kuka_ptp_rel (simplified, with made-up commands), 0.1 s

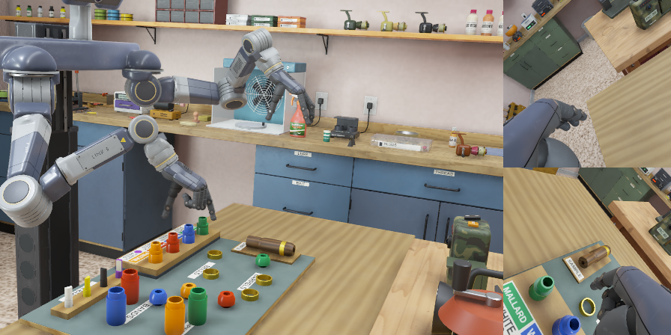R joints 40 48 -68 109 40 -84 17, 479 -88 102, 0 0 -100, 87 50 0, 72, tips 15 -12 123, 15 106 124, 6 43 74, -10 40 66, -22 39 60. L joints 48 91 -56 88 63 -98 40, 559 275 316, -1 0 -100, -99 -17 1, 96, tips 15 12 123, 21 -106 124, 4 -106 125, -13 -107 122, -28 -104 102. Torso joints 542. Base. Camera 1200 -1142 511, -46 86 -22, 88 48 6

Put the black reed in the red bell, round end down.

R: PTP_REL {A1 -0.40, A2 -0.47, A3 0.03, A4 0.58, A5 -2.62, A6 -1.21, A7 3.44}
R: GRIP(61.4)
R: SET_thumb({thumb_x 0.0, thumb_y 8.0, thumb_z 2.0})
R: SET_index({index_x 0.0, index_y -13.0, index_z 1.0})
